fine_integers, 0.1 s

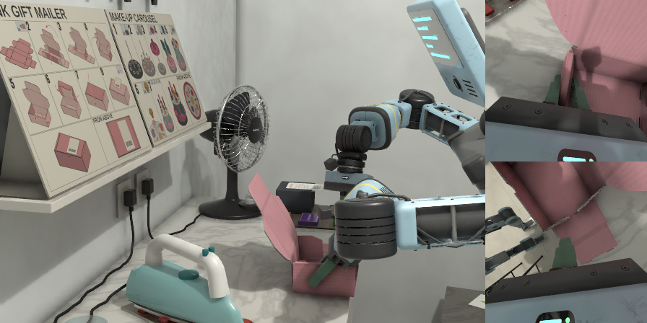R 459 -185 95, 6 27 -96, 95 -32 -3, 0. L 506 60 36, 61 2 -79, 5 -100 2, 21. Base. Camera 388 1389 558, 20 -96 -20, -98 -21 1
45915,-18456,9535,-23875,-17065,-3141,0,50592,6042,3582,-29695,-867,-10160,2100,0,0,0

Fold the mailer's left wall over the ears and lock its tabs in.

43651,-21626,9221,-25336,-12066,-4709,0,50106,6230,3382,-29934,612,-10202,859,6,2,-2
